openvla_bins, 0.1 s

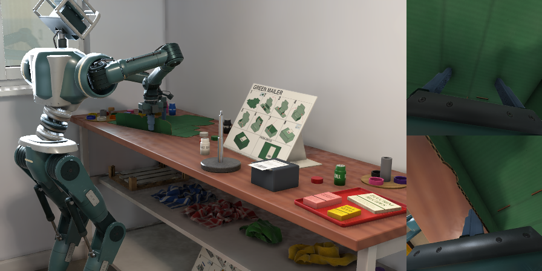R -246 -37 2646, -1 98 22, 83 -12 55, 0. L -239 -73 2868, 0 98 22, -63 17 -76, 99. Base. Camera 577, 1 -98 -22

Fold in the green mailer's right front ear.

141 130 119 128 142 132 0 128 128 128 128 128 128 232 128 128 128
